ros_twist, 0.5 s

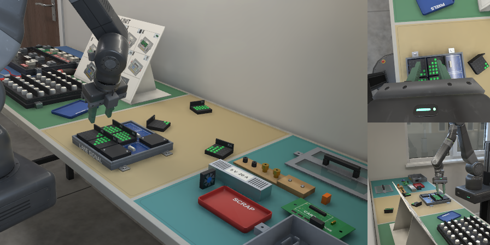R 411 3 899, 19 44 -88, 97 -22 10, 42. Base. Camera -304 -827 1327, 74 56 -38, 62 -79 5

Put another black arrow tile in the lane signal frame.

twist: {linear: {x: 0.183, y: -0.025, z: 0.033}, angular: {x: 0.05, y: 0.10, z: -1.04}}
gripper: {position: 0.022}
cmd_vel: {linear: {x: 0.000, y: 0.000}, angular: {z: 0.000}}
